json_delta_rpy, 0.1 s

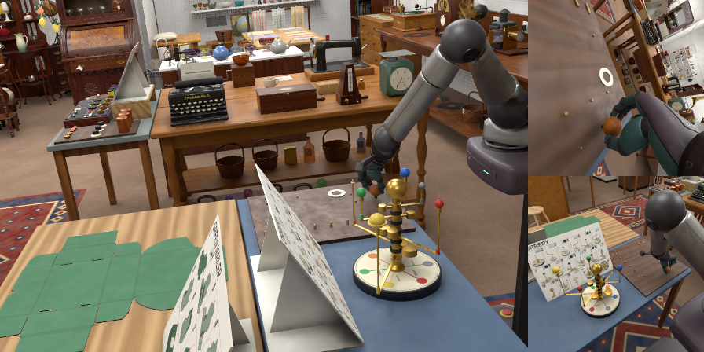R 409 -126 53, -30 -17 -94, 50 -87 0, 33, tips 15 21 124, 24 70 125, 6 69 125, -10 40 62, -21 39 56. Base. Camera 773 1422 736, -1 -93 -36, -99 5 -9

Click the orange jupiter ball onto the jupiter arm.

{"arm": {"position": {"x": 6.4, "y": 15.2, "z": 11.7}, "rotation": {"roll": 0.2, "pitch": 0.0, "yaw": 3.1}, "grip": 0.19}}
